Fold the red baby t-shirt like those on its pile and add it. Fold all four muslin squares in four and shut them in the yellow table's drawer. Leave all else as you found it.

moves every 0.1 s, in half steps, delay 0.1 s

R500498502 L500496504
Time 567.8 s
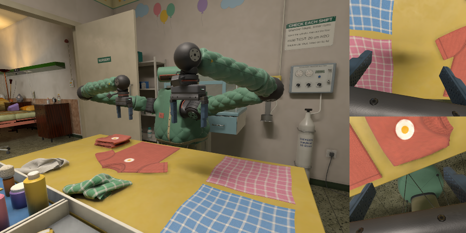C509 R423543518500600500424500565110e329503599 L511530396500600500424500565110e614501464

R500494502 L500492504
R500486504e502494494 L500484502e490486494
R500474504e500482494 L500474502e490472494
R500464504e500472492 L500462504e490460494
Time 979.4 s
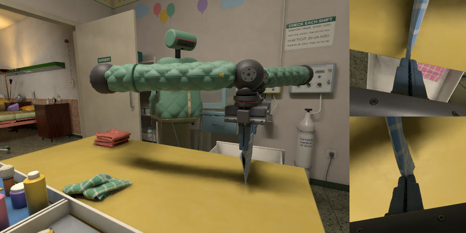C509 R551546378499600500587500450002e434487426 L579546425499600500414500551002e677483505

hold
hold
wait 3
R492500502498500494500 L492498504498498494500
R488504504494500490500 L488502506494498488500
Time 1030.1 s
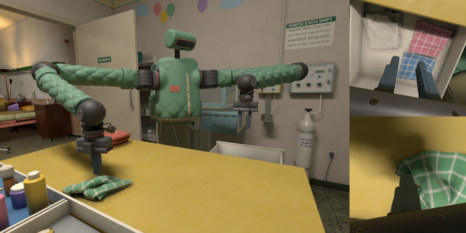C509 R429573398500600500598500483000e341476479 L586550463496600493414500551028e693476535

hold
R504494506500500500514
R506490508500502500528
R506490510
R508490510
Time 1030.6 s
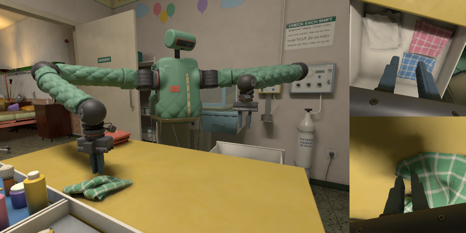C509 R430572399500600500598500482023e341476479 L586550463496600493414500551028e693476535

R508496510
R508502510
R506510508
R504514504
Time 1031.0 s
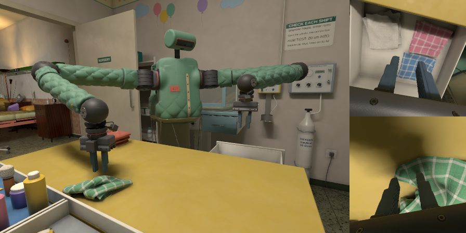C509 R431572400500600500598500482028e340476479 L586550463496600493414500551028e693476535

R502516502
R500516504
R500516504
R500514504e514500484
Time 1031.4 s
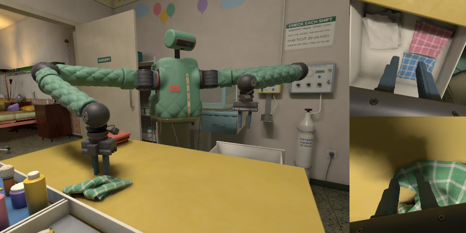C509 R432576401500600500598500482028e341477478 L586550463496600493414500551028e693476535

R502506502 Le496502492
hold
hold
hold
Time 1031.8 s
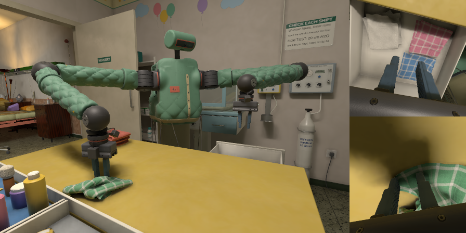C509 R432578401500600500598500482028e342477477 L586549463496600492414500551028e693476535

R500498502
hold
R500500502
R502502502
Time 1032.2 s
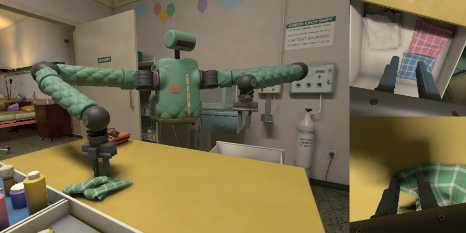C509 R432578401500600500598500482028e342477477 L586550463496600493414500551028e693476535

R502502502
R502502502498500500494
R500502502
R500502502
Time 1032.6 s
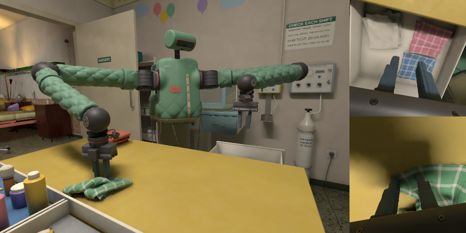C509 R432579401500600499598500482028e342477477 L586550463496600493414500551028e693476535

R500504502
hold
R500502502
R500502502500500500495
hold
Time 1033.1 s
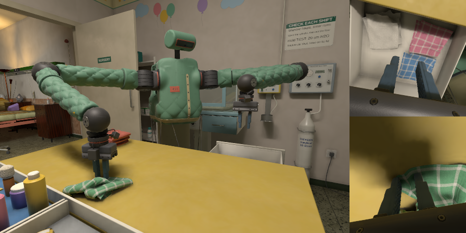C509 R432579401500600499598500482022e342477477 L586550463496600492414500551028e693476535

hold
hold
R500502504500500500494
hold
hold
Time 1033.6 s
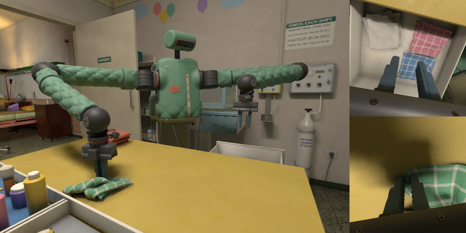C509 R432579401500600499598500482012e342477477 L586550463496600493414500551028e693476535

hold
R500502502500500500494
R500502502500500500494
hold
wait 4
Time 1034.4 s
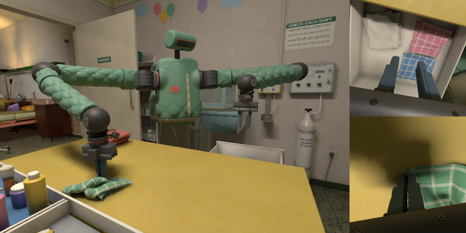C509 R432579401500600499598500482004e342477477 L586550463496600493414500551028e693476535

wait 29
R500504504
hold
R500502502
hold
hold
hold
hold
hold
hold
hold
hold
hold
hold
hold
hold
hold
hold
hold
R502486504
R504468506
R508442506500500500495e502480498
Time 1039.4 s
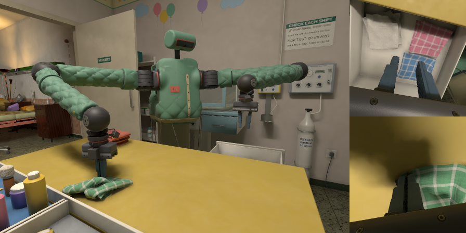C509 R432578401500600500598500482003e342477477 L586550463496600493414500551028e693476535

R512424508
R518414508
R520418508502500502500
R524418506e512474488
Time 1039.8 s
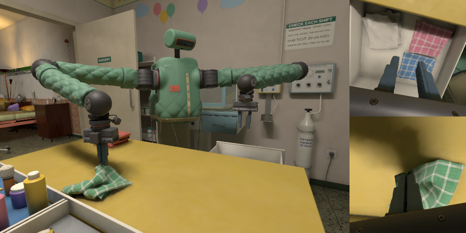C509 R435563402500600499598500482002e340473479 L586550463496600493414500551028e693476535

R526420504500502500500e518472484
R528420504500504500500e518470484
R528420504500504500500
R532422504500504500500
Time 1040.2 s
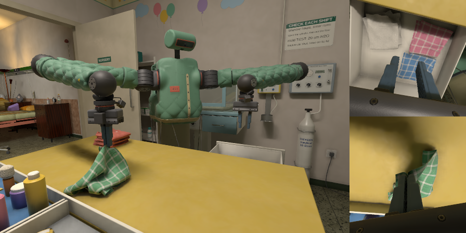C509 R440547402500600500598500480002e342468479 L586550463496600493414500551028e693476535

R536424504500504500500
R538426504500504500500
R540426504500506500500e532464472
R544426503500506500500
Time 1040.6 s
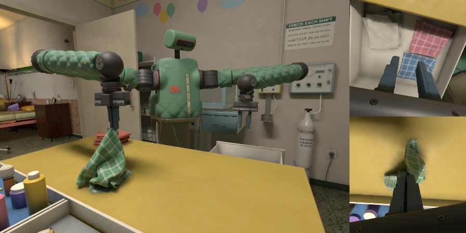C509 R447532403500600500597500477002e344463477 L586550463496600493414500551028e693476535

R548430505500506500500
R552438507500506500500
R556440507500506500500
R560442509e550462461
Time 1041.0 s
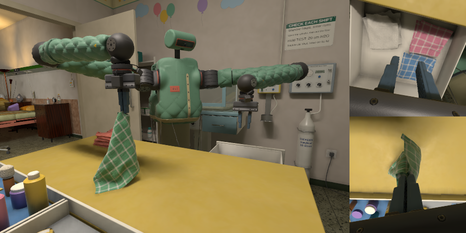C509 R458518403500600500596500473002e350456472 L586550463496600493414500551028e693476535

R564446509500504500500e552460461
R566448511500506500500e554464461
R566452511500506500500e554470461
R568454511500506500500e558470461
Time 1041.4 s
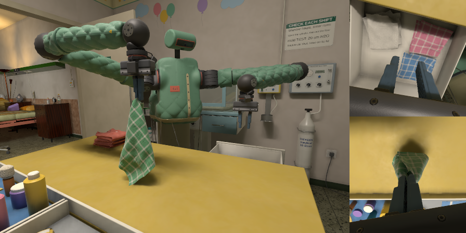C509 R471507405499600500595501469002e358448466 L586550463496600493414500551028e693476535

R570458511e560470461
R572462511500504500500e562472461
R574462511500506498500e564472463
R572468513500506498500e564474465
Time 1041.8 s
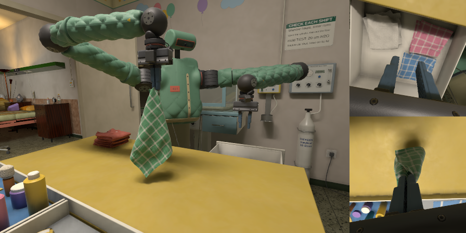C509 R486499407499600500594501466002e369441459 L586550463496600493414500551028e693476535

R572472513500506500500e570476463
R574476513500506500500e572478463
R578480513500506500500e574482463
R578486513e574486465
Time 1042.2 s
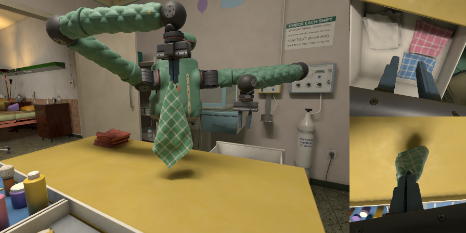C509 R502494409499600501592501462002e382434453 L586550463495600493414500551028e693476535

R578492513500504498500e576490465
R578494511500506498500e576490467
R578494513498506500500e580490469
R576494513498506500500e580492471
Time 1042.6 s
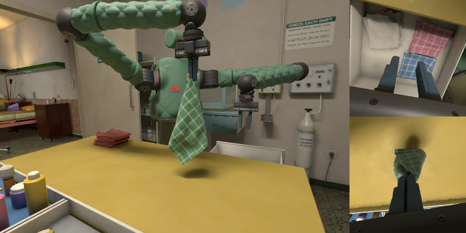C509 R519493411500600501591501458002e396430448 L586550463495600493414500551028e693476535

R576496513500506498500e578494473
R578496513500506498500e582494475
R576496513e584496477
R576496513500504500500e584500477
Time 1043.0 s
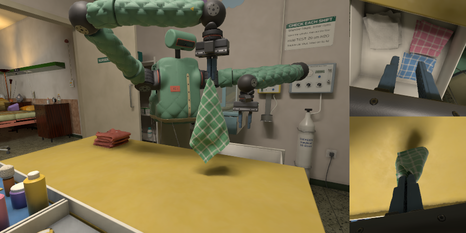C509 R536492413500600500589501455002e411427443 L586550463495600493414500551028e693476535

R578494513500506500500e586500479
R576498513e584502483
R574498513500504498500e584504485
R568496511500504498500
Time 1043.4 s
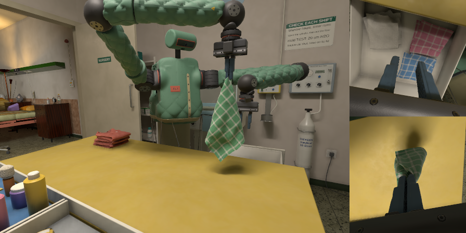C509 R553492415499600501588501452002e427425440 L586550463495600493414500551028e693476535

R556496509498504498500
R540496508498504500500
R524496508
R510496504
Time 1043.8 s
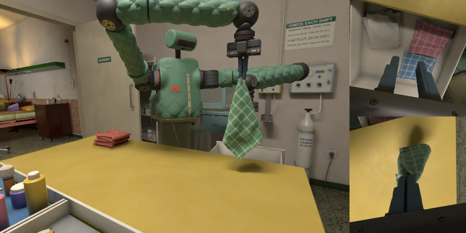C509 R564492417499600500586501450002e439424439 L586550463495600493414500551028e693476535

hold
R498496502
hold
hold
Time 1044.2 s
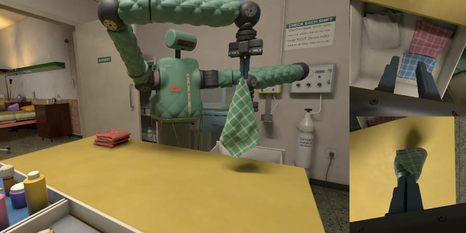C509 R565492417499600500586500450002e441425439 L586550463495600492414500551028e693476535

hold
R496498502
R492498502
hold
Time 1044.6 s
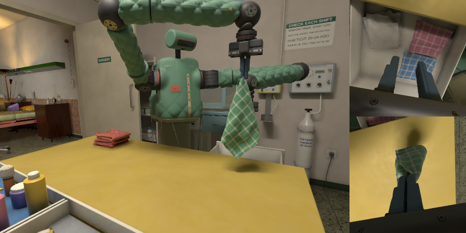C509 R565492417499600500586501450002e441425439 L586550463495600492414500551028e693476535

hold
hold
hold
hold
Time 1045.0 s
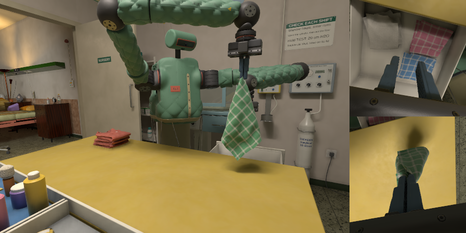C509 R565492417499600500586501450002e440425439 L586550463495600492414500551028e693476535

hold
hold
hold
hold
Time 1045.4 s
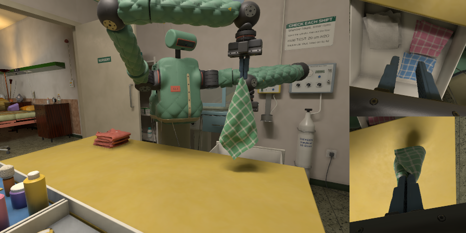C509 R565492417499600500586501450002e440425439 L586550463495600492414500551028e693476535

hold
hold
hold
hold
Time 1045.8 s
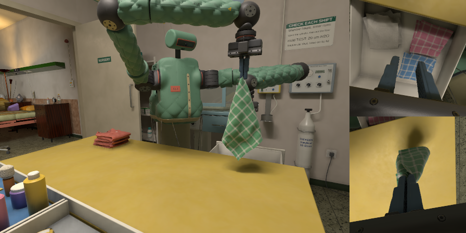C509 R565492417499600500586501450002e440425439 L586550463495600492414500551028e693476535

hold
hold
hold
hold
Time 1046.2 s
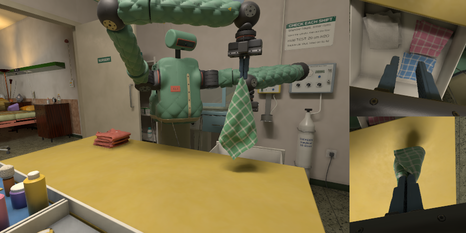C509 R565492417499600500586501450002e440425439 L586550463495600492414500551028e693476535

hold
hold
hold
hold
